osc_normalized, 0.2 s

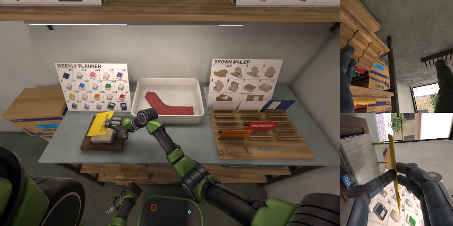R 453 364 920, -5 100 -8, -1 8 100, 0, tips 0 -8 144, 12 5 146, -12 5 146. L 159 366 460, 9 49 -87, -89 44 16, 126, tips 0 75 145, 12 -74 147, -12 -74 147. Base. Head 6 53. Camera 106 9 1522, 60 6 -80, 10 -100 0

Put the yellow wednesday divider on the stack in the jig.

[-0.008, -0.008, -0.061, 0.029, -0.023, 0.056, 1.00, 0.000, 0.000, 0.000, 0.000, 0.000, 0.000, 0.000, 0.000, 0.000, 0.000, 0.000, 0.000, 0.000, 0.000, 0.000, -1.00, 0.000, 0.000, 0.000, 0.000, 0.000, 0.000, 0.000, 0.000, 0.000, 0.000, 0.000, 0.000, 0.000, 0.000]
